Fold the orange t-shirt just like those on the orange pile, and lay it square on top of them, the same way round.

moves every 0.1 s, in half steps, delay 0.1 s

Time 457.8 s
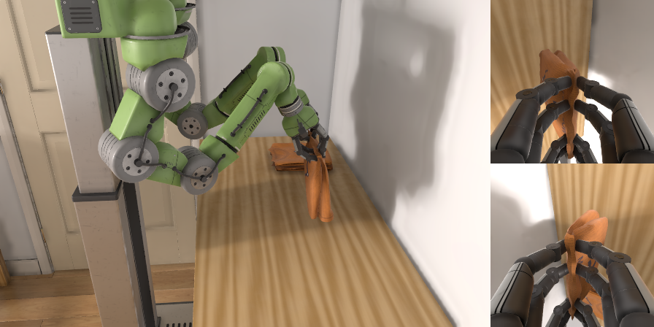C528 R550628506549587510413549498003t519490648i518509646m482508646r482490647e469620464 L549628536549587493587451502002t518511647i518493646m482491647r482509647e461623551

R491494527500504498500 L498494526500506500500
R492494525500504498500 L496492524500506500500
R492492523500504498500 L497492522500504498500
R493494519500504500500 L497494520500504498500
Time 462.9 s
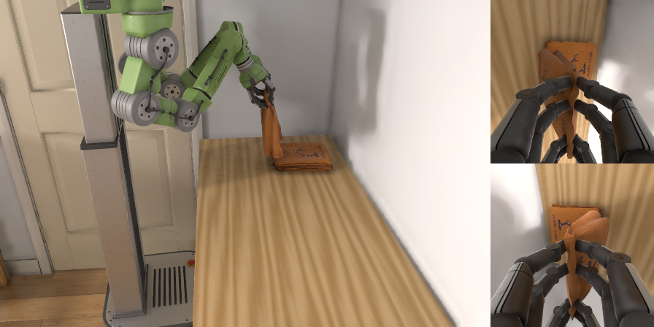C528 R521626605550586512414551495003t519490648i518509646m482508646r482490647e449618551 L520626636550586494587450505002t518511647i518493646m482491647r482509647e431622634

hold
hold
hold
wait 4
R502506499500500502500 L502506500500500502500
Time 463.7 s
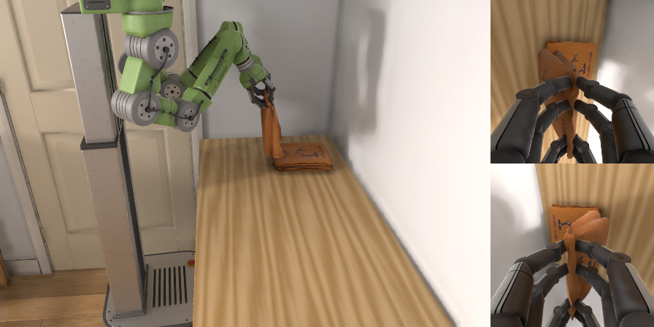C528 R521626605550586511414551495003t519490648i518509646m482508646r482490647e449618551 L520626636550586494587450505002t518511647i518493646m482491647r482509647e431622634

R508512500499500504500 L508512500
R512516503501500506500 L512516501501500504500
R514518503501500506500 L514518501501500506500
R514520501501500506500 L514518503499500506500
